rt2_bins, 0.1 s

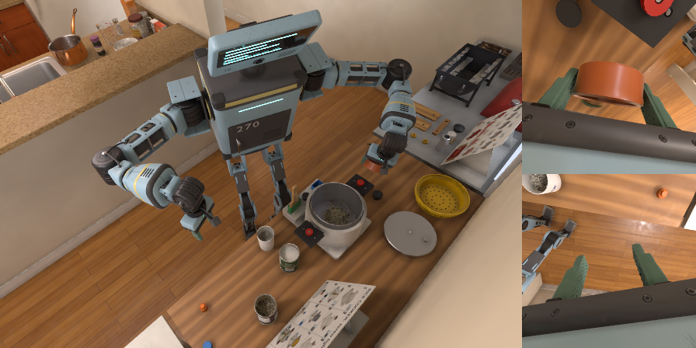R 441 -323 310, 0 0 -100, 71 -70 -1, 62. L 339 411 172, -29 1 -96, -70 -69 20, 81. Base. Camera 982 -256 1209, -60 16 -79, 34 94 -7

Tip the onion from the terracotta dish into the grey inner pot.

0 128 128 128 128 128 128 112 122 144 119 138 136 139 82 128 128 128
